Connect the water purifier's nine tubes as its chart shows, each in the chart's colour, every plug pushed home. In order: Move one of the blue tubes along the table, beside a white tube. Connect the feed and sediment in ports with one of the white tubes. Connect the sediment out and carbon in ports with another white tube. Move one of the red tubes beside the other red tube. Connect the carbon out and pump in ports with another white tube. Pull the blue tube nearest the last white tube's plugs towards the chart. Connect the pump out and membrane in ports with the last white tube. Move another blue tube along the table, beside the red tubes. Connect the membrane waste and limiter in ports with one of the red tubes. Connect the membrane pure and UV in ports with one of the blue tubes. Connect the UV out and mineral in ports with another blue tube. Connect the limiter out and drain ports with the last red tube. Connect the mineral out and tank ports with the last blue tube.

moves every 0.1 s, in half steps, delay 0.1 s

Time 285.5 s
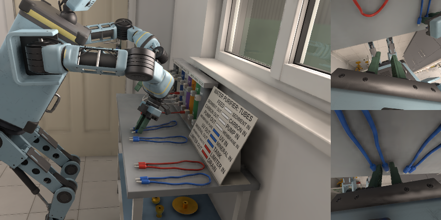C520 R478627524457586473553501415020e481543474 L470596578449579464500458409028e444528647

hold
R500506500500500500480
hold
hold
hold
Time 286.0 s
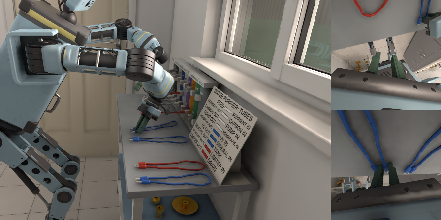C520 R478627524456586474553501415013e481543475 L470596578449579464500458409028e444528647

L502500498
R501498496 L502502487502496500500
R501488496 L503506471506494499500
R501472492504500501500 L504510446512488500500
R502458487512500508500e496478466 L504514424519482503500
R506452475523500516500e491484441 L507522403525478504500
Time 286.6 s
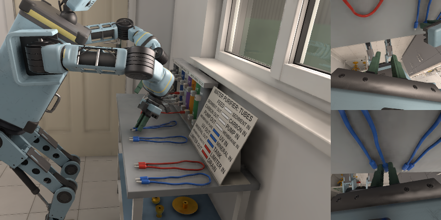C520 R478623523456586476553503415013e481541472 L470598569452581466506465407028e446527642

R507452460533502523500e482492412 L511530390527476503500
R509458448542502529500 L516546387527476505500
R510462443547500532500 L519562393528474507500
R511470447544500531500 L519566405523476506500
R508472456539500525500 L518556421519480505500
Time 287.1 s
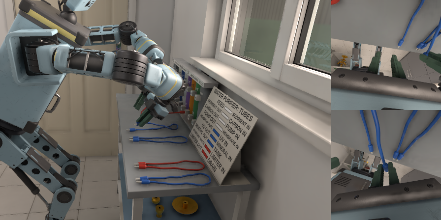C520 R481611510437577506547544424013e476542450 L474610541454586478528490405028e455530612

R504480469528500517500 L512538445513486504500e504548430
R502488479516500511500 L508520466509492503500e501542461
R503494491507500507500 L504508487504496501500e500524488
L502504498
hold
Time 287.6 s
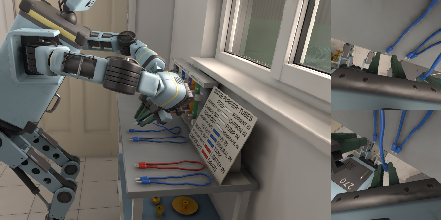C520 R482607504428567520541563434013e471546441 L476617530453587482537500407028e456541595

L500500500
hold
L500500500
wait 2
Le501516508
Le501528516
Le501530516
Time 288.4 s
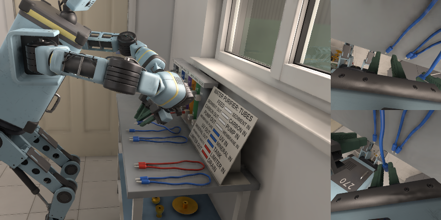C520 R482607504428567519541563434013e471546441 L476617530454587482537500407028e456543596

hold
L500500500
hold
hold
hold
R497500505 B500497500
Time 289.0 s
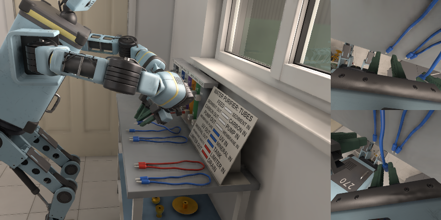C520 R482608504428567519541563434013e471546441 L476617530454587482537500407028e457546598

R496500511 B500495500
R496502511 B501493500
R498502511 B501494500
B500496500
R499498504
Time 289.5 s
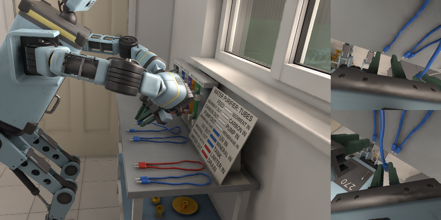C520 R482608504428567519541563434013e473546440 L477617527454587482537500407028e457546596

hold
R498500502 B500500500
R500502502 B501499500
R500500502 B501498500
R501500504 B500497500
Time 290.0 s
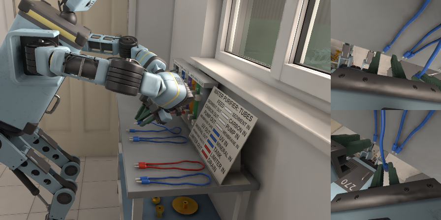C520 R482608504428567519541563434013e473546440 L477617527454587482537500407028e457546595

R499500506 B500497500
R497500507 B500497500
R497500507 B500497500
R497500507 B500496500
R497500509 B501496500
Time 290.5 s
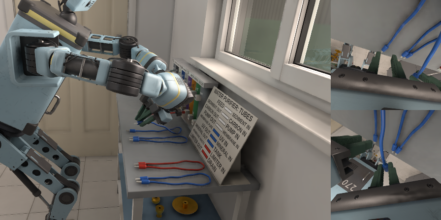C520 R482608504428567519541563434013e474546439 L478617525454587482537500407028e458546594

R497500509 B501496500
R497500509 B500495500
R498500511 B500495500
R497500509 B500495500
R498500511 B501495500
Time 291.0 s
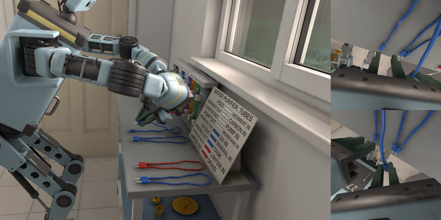C520 R482608504428567519541563434013e475547438 L478617523454587482537500407028e459546591

R498500511 B501495500
R496498513 B500495500
R496498513500498498500 B500494500
R494498513 L497500496 B500494500
R494500513 B501495500
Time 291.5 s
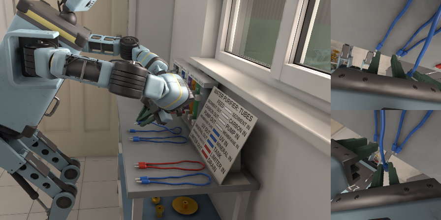C520 R482608504428566521540564434013e476547436 L479617521455587480537498407028e459546590

R495500515 B501495500
R493500518 B501495500
R493500516 B500495500
R491500516e510488521 B500495500
R491500518 B500495500
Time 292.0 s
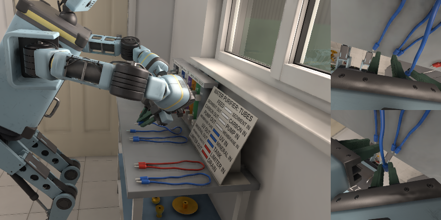C520 R483608503428565523538565435013e477548433 L480617518455587478538496408028e460546589

R491500518 B500496500
R491500518 B500496500
R489500518 B501496500
R489500518 B501497500
R489502518 B500497500
